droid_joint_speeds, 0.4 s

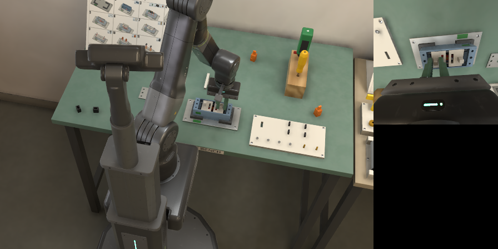R joints 21 33 116 0 30 159, 351 -178 67, 0 0 -100, 0 100 0, 15. Torso joints 509. Base. Camera -758 -253 1432, 59 11 -80, 20 -98 2

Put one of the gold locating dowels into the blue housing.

[-0.01, -0.09, -0.02, 0.00, 0.11, 0.01, 0.86, 0.000, 0.000, 0.000, 0.000]
